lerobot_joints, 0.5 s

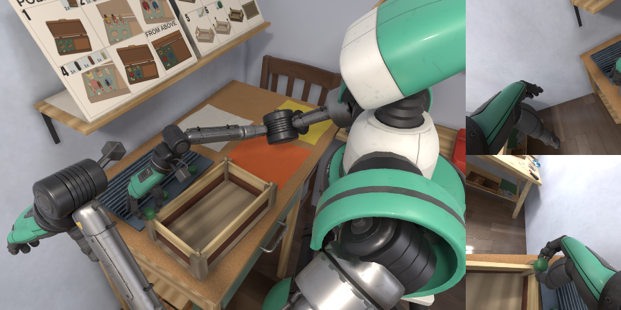R joints 55 10 -53 84 42 -70 9, 539 78 915, -2 2 -100, 71 70 0, 21, tips 14 29 124, 24 65 125, 6 64 125, -10 43 56, -22 42 51. L joints 48 41 -6 108 43 -106 17, 522 322 1111, 0 0 -100, -100 0 0, 96, tips 15 12 123, 21 -106 124, 4 -106 125, -13 -107 122, -28 -104 102. Torso joints 285. Base. Camera 146 525 1585, 25 -72 -65, -94 -33 0
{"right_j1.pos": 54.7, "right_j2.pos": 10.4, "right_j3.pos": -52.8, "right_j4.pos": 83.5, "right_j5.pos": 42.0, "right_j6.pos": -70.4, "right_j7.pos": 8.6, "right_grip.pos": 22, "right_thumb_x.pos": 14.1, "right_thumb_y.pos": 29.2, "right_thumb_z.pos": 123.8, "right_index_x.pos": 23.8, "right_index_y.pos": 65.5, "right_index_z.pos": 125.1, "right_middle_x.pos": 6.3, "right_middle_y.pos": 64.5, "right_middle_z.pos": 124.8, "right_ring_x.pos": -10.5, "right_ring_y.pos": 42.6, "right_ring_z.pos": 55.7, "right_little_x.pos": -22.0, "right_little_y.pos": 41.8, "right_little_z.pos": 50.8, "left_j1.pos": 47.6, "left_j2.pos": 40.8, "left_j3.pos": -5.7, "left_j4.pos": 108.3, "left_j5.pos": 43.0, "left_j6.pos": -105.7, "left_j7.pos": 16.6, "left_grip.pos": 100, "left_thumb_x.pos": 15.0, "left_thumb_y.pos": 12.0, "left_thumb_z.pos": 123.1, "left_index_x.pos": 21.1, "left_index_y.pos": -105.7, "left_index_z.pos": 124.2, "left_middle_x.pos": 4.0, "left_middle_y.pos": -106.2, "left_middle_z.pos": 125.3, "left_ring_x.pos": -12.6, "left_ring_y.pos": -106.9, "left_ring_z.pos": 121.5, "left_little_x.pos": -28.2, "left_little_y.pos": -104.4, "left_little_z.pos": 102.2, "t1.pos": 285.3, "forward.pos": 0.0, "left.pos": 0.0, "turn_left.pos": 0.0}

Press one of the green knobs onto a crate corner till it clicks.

{"right_j1.pos": 54.1, "right_j2.pos": 10.5, "right_j3.pos": -53.0, "right_j4.pos": 83.2, "right_j5.pos": 41.7, "right_j6.pos": -69.6, "right_j7.pos": 8.4, "right_grip.pos": 6, "right_thumb_x.pos": 16.4, "right_thumb_y.pos": 46.3, "right_thumb_z.pos": 118.9, "right_index_x.pos": 22.6, "right_index_y.pos": 56.4, "right_index_z.pos": 122.3, "right_middle_x.pos": 6.2, "right_middle_y.pos": 58.1, "right_middle_z.pos": 122.5, "right_ring_x.pos": -10.7, "right_ring_y.pos": 42.8, "right_ring_z.pos": 55.3, "right_little_x.pos": -21.5, "right_little_y.pos": 41.5, "right_little_z.pos": 51.3, "left_j1.pos": 47.6, "left_j2.pos": 40.8, "left_j3.pos": -5.7, "left_j4.pos": 108.3, "left_j5.pos": 43.0, "left_j6.pos": -105.7, "left_j7.pos": 16.6, "left_grip.pos": 100, "left_thumb_x.pos": 15.0, "left_thumb_y.pos": 12.0, "left_thumb_z.pos": 123.1, "left_index_x.pos": 21.1, "left_index_y.pos": -105.7, "left_index_z.pos": 124.2, "left_middle_x.pos": 4.0, "left_middle_y.pos": -106.2, "left_middle_z.pos": 125.3, "left_ring_x.pos": -12.6, "left_ring_y.pos": -106.9, "left_ring_z.pos": 121.5, "left_little_x.pos": -28.2, "left_little_y.pos": -104.4, "left_little_z.pos": 102.2, "t1.pos": 285.3, "forward.pos": 0.2, "left.pos": -0.1, "turn_left.pos": 0.0}
